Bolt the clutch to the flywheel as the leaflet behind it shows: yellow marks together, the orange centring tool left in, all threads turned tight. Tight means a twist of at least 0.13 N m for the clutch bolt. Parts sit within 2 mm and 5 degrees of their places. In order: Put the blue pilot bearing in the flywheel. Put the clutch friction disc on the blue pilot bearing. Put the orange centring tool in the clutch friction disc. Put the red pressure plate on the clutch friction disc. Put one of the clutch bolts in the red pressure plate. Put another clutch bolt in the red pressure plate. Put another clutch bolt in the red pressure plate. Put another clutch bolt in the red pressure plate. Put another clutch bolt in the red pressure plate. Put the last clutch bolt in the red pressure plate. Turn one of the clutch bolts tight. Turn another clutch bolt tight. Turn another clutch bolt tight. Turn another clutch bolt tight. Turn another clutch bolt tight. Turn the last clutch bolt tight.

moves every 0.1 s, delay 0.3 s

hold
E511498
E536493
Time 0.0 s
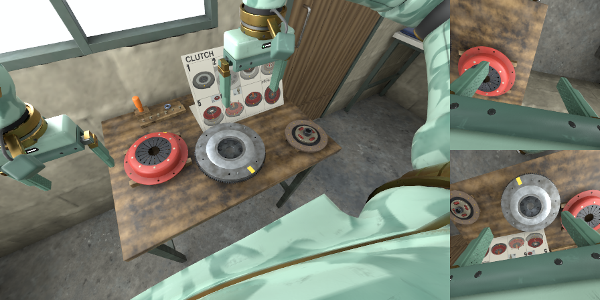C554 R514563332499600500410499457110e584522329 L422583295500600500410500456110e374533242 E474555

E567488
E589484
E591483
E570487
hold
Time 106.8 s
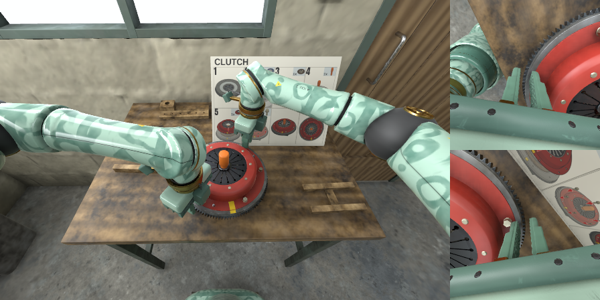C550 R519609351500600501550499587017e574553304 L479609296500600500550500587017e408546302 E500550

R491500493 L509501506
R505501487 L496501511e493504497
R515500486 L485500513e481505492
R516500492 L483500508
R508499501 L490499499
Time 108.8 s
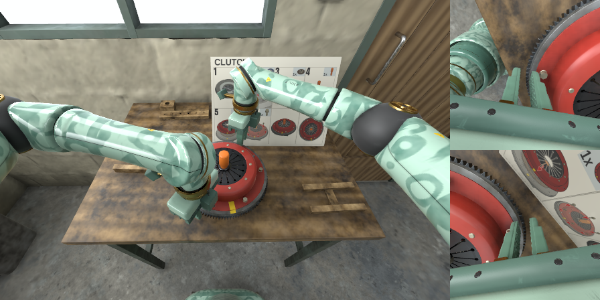C550 R514609353500600501550499587016e568552305 L484610295500600500550501587016e413546304 E500550

R508499501 L491498499
R495498510 L504498490
R484499511 L515500488
R484501503e483504501 L515501496
R493501493 L508501506
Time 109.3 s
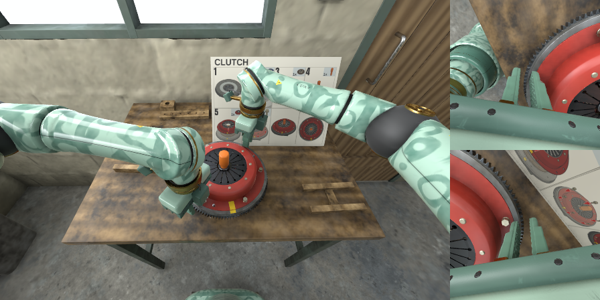C550 R518609352500600500550500587017e572552305 L480609295500600500550500587017e409546302 E500550

R506501487 L495501511e492506496
R515500486 L485500512
R514499492 L482501508
R507498502 L489500499
R495498511 L503499490
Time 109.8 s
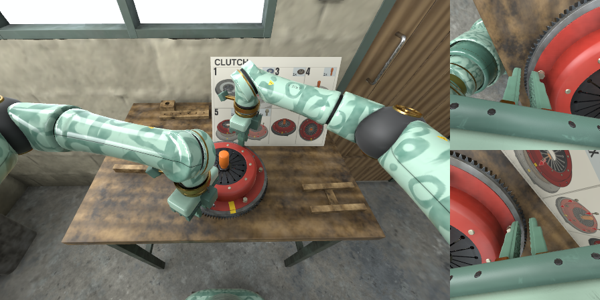C550 R517610351500600502550498587015e572554305 L481610296500600499550501586015e410547302 E500550

R486500510 L515499489
R485500502 L516500496
R492501493 L508501506
R505501488 L495501511
R514501487 L486500513
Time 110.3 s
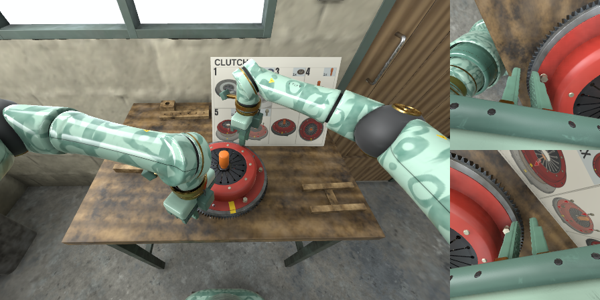C550 R514610354500600500550500587017e568553305 L483610294500600500550500587017e412547303 E500550

R516501492 L484500507
R510500501 L491499498
R497500509 L504498490
R485499510 L514499489
R484500502 L515500497
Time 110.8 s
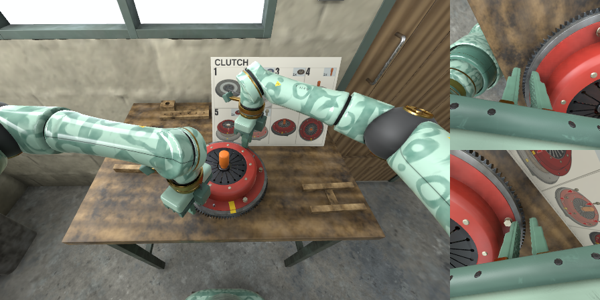C550 R519610351500600501550499587017e573553304 L479610297500600500550500587017e407547301 E500550

R491501493 L509501506
R505501488 L496501511
R515501487 L486501512
R516501491 L483500508
R509500501 L488499500
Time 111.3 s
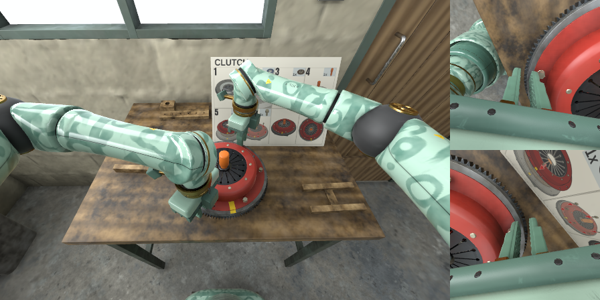C550 R514609353500600502550498587015e569553305 L483610295500600499550501587015e412547303 E500550

R496499510 L503499491
R486499511 L514499488
R485500503 L515500496
R491501493 L508502506
R504501488e513507497 L496502511
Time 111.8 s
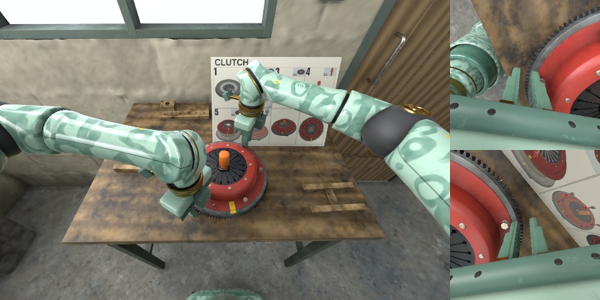C550 R516610354500600500550500587017e569552305 L482610294500600500550500587017e411546303 E500550

R514501487 L486500512
R515499491 L484498509
R509495498 L490495501
R502489503 L498489496e498495500
R497485503500503500500 L503485496500503500500
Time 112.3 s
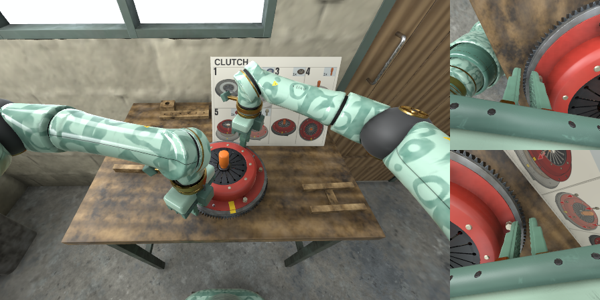C550 R518609351500600501550499587016e573554304 L480610297500600499550501587016e409546302 E500550

R494489500500522500500 L506489500500522500500
R493495496500542500500 L507495503500542500500
R493500494500552500500e496505499 L508500504500553500500
R492500494500552500500e496503500 L508500505500552500500
R495500496500533500500e497501500 L505500503500533500500
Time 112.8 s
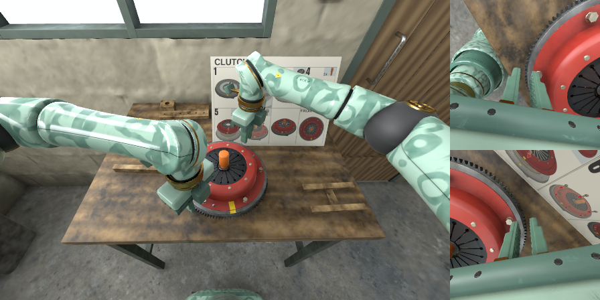C550 R516604351500600500573500568017e572552305 L481605297500600500573500568017e410545302 E500550

R498500498500513500500
L500500499501502499500
L500500499
hold
R500500499500503500500 L501499500500503500500
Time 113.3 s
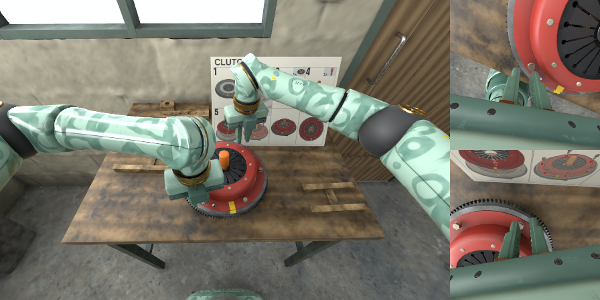C550 R514605350500600500597500525017e571553305 L483605298500600500597500525017e411549303 E500550

R497500497501522500500e500499500 L504500502500522500500
R495500495501538500500 L506500503500538500500
R495499496500531500500 L504500502500531500500
hold
R499499499500502500500 L500499500500502500500
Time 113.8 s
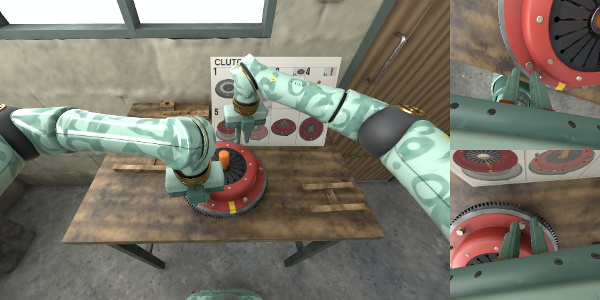C550 R513605349500600501600500497017e570553305 L484605299500600500600500497017e413552303 E500550

hold
R500500500500500500500
hold
L500500500
R500500499 L500501500
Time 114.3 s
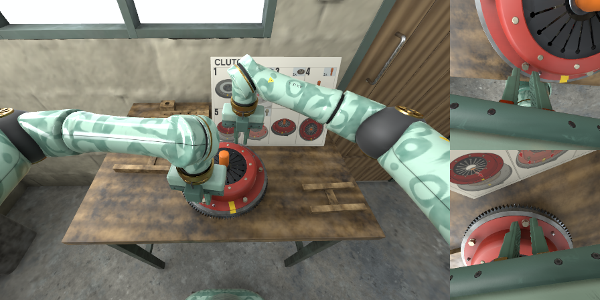C550 R513605349500600500599500486017e570554305 L485605299500600500599500486017e413552303 E500550

R500504499500498500500 L500506499501498500500
R500509499500496501500 L500511499501496500500
R499510499 L499511499e499512497
R500508499500499500500 L499508500
L500504500
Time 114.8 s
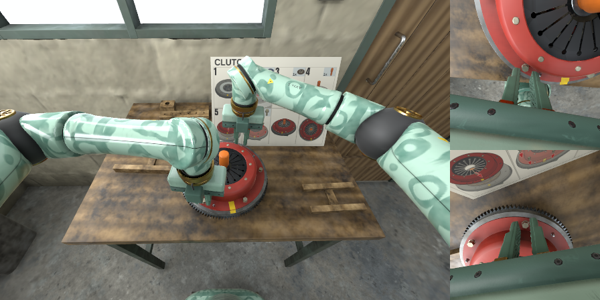C550 R513607348500600500599500489017e570555305 L485608299500600500599500489017e413554302 E500550

R500501499
hold
hold
R500500500500500500483 L500500499500500500483
hold
hold
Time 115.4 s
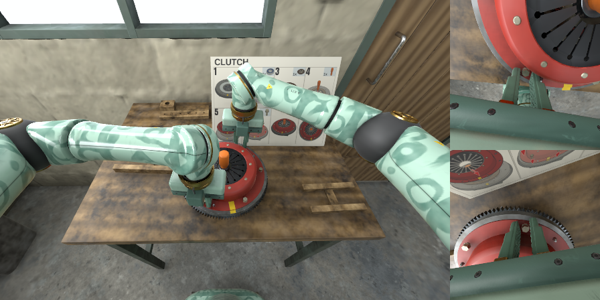C550 R512609348500600500599500490017e570556304 L484610299500600500599500490017e413556301 E500550

hold
R500500500500505500500e501497500 L500499500500504500500
R501500500500512500500e502495501 L500499500500513500500
R501500499500519500500 L499499500500520500500
R501500499500523500500 L499499500500524500500
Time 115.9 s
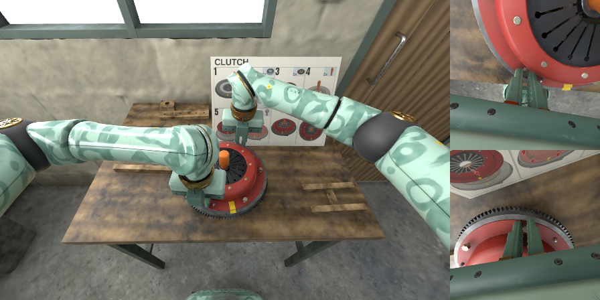C550 R512609348500600500599500489009e570555304 L484610299500600501599500490009e413557301 E500550

R501500499500523500500 L499499500500525500500
R501500499500522500500e502498500 L499499500500524499500
R501500499500520500500 L500499500500521499500
R501500499500519500500 L500499500500519500500
R501500499500514500500 L500499500500515500500
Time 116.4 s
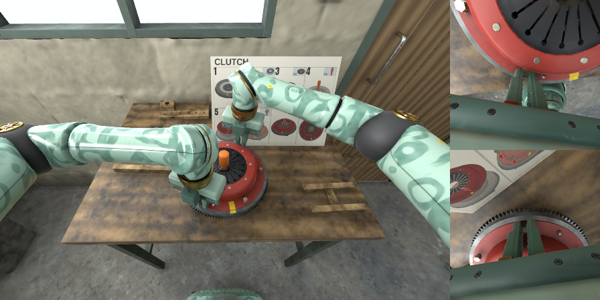C550 R513609348500600500590500456009e570555304 L484610300500600500589500454009e412559300 E500550

hold
R501499500500503499500
hold
hold
hold
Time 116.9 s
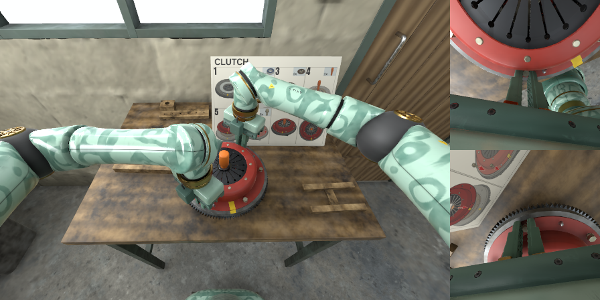C550 R513609348499600500578500437009e571555304 L484610300500600500576500435009e412560300 E500550

hold
L500499499
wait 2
R501499500501500500510 L500499498500500500510
R501499500501500500508 L500499498500500500508
R500500499
hold
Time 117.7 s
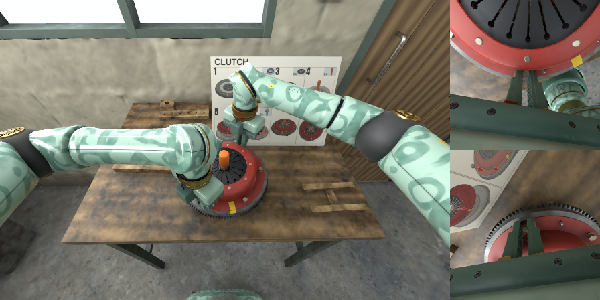C550 R513609348500600500577500436019e571555304 L484610300500600500576500435011e412560300 E500550

R500492498500498500500 L499491501500498500500
R503478497500494500500 L497477503500494500500
R511470488500486500500 L490467511500487500500
R521472475499478500500 L480465523500478500500
R530482464499473500500 L470474535500472500500e474477492
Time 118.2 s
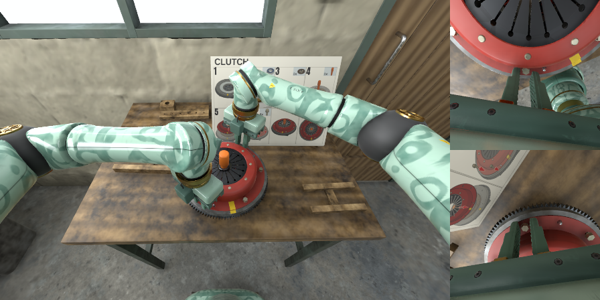C550 R514605347500600501579501439017e572553304 L483605300500600500578500438017e412556301 E500550

R535492459499472500500 L465488541500471500500
R534502460499474500500 L465504540500473500500
R529510466499476500500 L471516534500475500500
R521515475499480499500 L480522523500480501500
R512518486499486499500 L489523513500487501500
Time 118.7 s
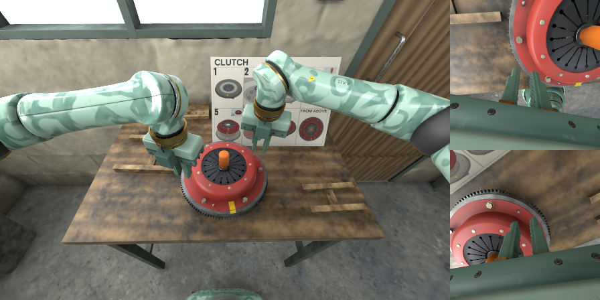C550 R528598331499600501598501479017e593548299 L468596317501600500598499478017e400547297 E500550

R506515493499492500500 L495517506501493500500
R502508497 L498508502501497500500
hold
hold
R498505501 L501505496
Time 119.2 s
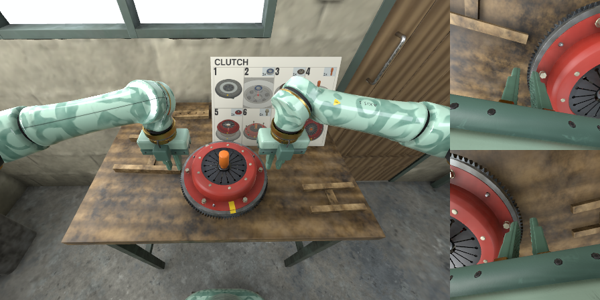C550 R534605324500600500600500501017e600550294 L462605324500600500600500500017e397552295 E500550

R497510503500501499500 L502510493
R497511504 L502511493
R497508503 L502509496
R494505502 L506505497
R491502499 L509502499
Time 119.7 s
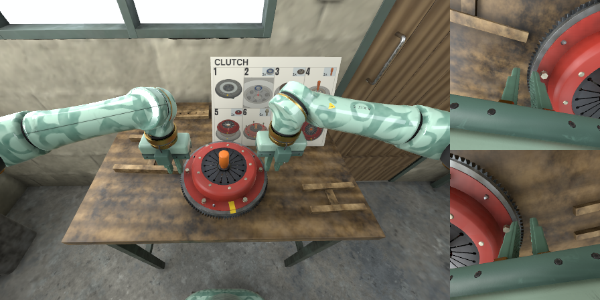C550 R533608325501600500600499500017e598552295 L463608322500600500600500500017e397554294 E500550

R493500490 L507500509
R496500480 L504500519
R501499481 L499499517
R505499490 L494499506
R506498507 L494498489
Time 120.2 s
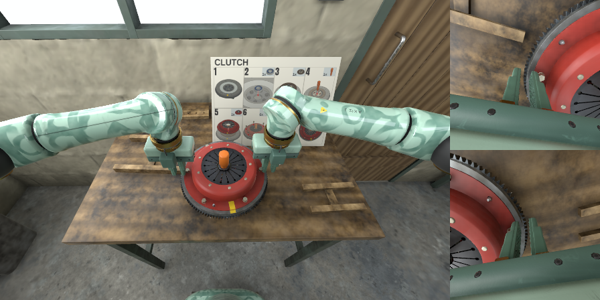C550 R532610323502600501600498499015e597553295 L465610325499600500600501500015e400555296 E500550

R502499518 L497499480
R495500516 L505500484
R490501504 L509501495
R492500489 L508501510
R496500479 L504500520
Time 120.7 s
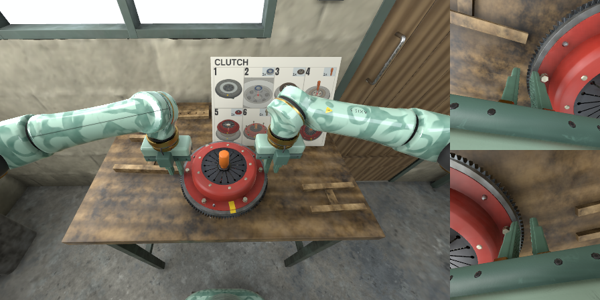C550 R533610326501600500600499500017e598553295 L464610322500600501600500500017e397555294 E500550

R501499481 L499500518
R505499492 L494499506
R506498508 L494498489
R502499518 L497498479
R495500515 L505500484
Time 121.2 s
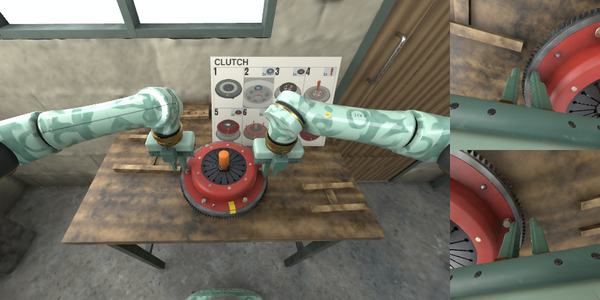C550 R532610320501600500600499500017e599553294 L464610327500600500600500500017e399555295 E500550

R490501504 L509502496
R493501489 L508501510
R496500479 L504500519
R501500481 L499499517
R505499492 L494499506
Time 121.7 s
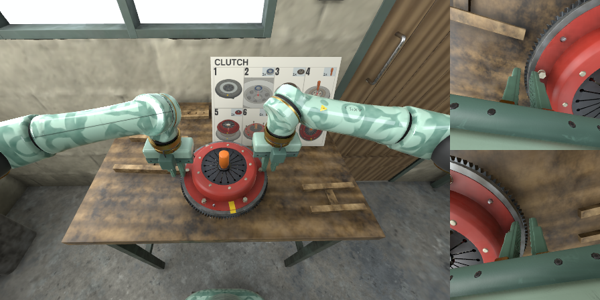C550 R532610325501600500600499499015e597553296 L465610323499600500600501500015e399555295 E500550

R507498509 L494498491
R502499518 L498499480
R495500515 L505500484
R490501504 L509501495
R492501489 L508501510
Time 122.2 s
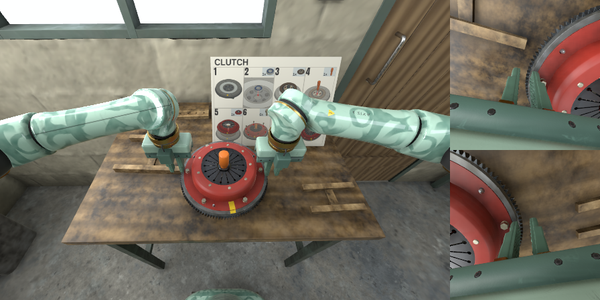C550 R533609324501600500600499500017e598552295 L463610323500600500600500500017e397555294 E500550

R496500479 L504500520
R501500481 L499499518
R505499492 L494499506
R506499509e504503497 L494498490e490504493
R502499518 L498499480
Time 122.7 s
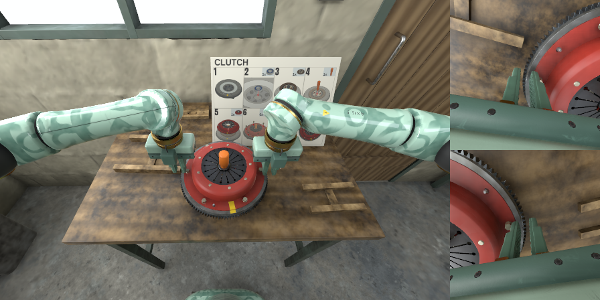C550 R532610320501600500600499500017e598553295 L464610327499600500600501500017e400555296 E500550

R495500514 L505501485
R491501503 L509502496
R493501489 L508501510
R496501480 L504500519
R501500482 L499499516
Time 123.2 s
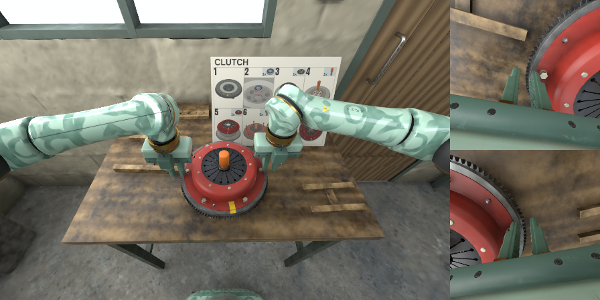C550 R532610325501600500600499499015e597553296 L465610322499600500600501500015e398556295 E500550

R505499493 L494499505
R506499508 L494498490
R502499517 L497499481
R495500514 L505501485
R490501504 L510502496
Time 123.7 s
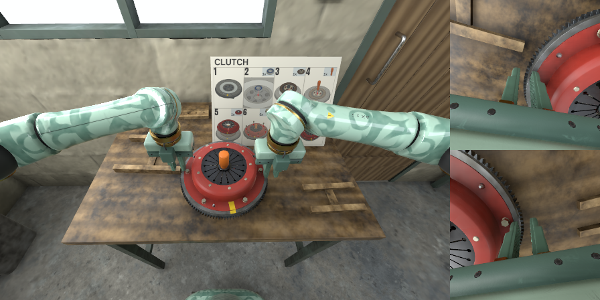C550 R533610322501600500600499500017e599553294 L463610325500600500600500500017e398556295 E500550

R493501490 L508501510
R496501481 L504500518
R501500481 L499499516
R505499490 L494498505
R505499506 L494498490
